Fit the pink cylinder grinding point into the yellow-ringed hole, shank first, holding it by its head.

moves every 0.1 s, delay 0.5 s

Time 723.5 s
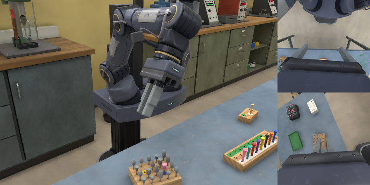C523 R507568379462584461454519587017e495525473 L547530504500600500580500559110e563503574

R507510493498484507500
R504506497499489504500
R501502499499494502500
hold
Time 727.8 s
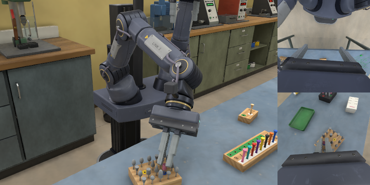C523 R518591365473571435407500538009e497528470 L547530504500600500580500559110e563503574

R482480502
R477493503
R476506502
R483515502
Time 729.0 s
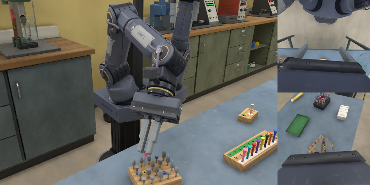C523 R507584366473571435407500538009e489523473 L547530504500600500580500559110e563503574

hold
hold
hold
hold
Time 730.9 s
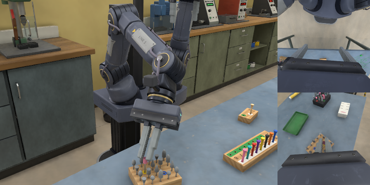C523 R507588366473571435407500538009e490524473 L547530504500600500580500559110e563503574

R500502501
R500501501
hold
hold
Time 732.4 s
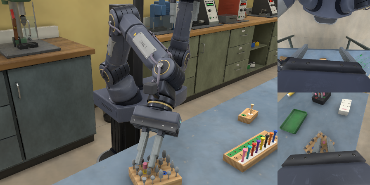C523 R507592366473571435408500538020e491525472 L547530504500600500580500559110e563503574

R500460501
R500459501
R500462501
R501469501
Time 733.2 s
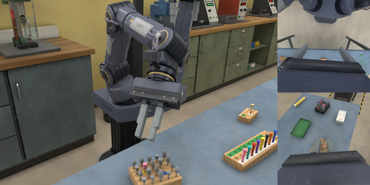C523 R507570366473571435407500538020e488521475 L547530504500600500580500559110e563503574

hold
hold
hold
hold
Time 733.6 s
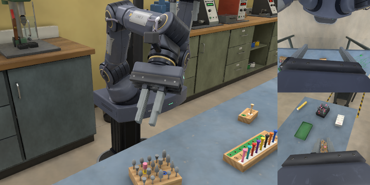C523 R507564366473571435407500538020e488521475 L547530504500600500580500559110e563503574

hold
R500499501
hold
hold
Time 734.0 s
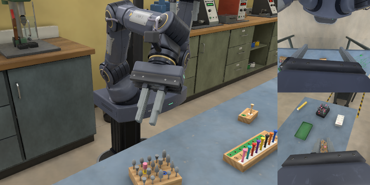C523 R507564366473571435407500538020e488521475 L547530504500600500580500559110e563503574

hold
hold
hold
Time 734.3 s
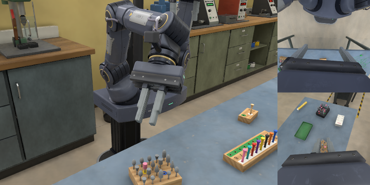C523 R507564366473571435407500538020e488521475 L547530504500600500580500559110e563503574

hold
hold
hold
hold
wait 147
done
